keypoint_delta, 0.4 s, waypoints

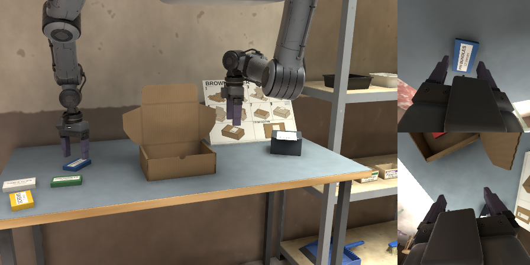R 126 295 1274, 0 100 0, -13 0 99, 91. L -442 420 1240, 0 100 0, 95 0 -33, 68. Base. Camera 467, 0 26 97, 100 0 0

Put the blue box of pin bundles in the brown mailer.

R500500500 L499531501502500500494499503 B500500500
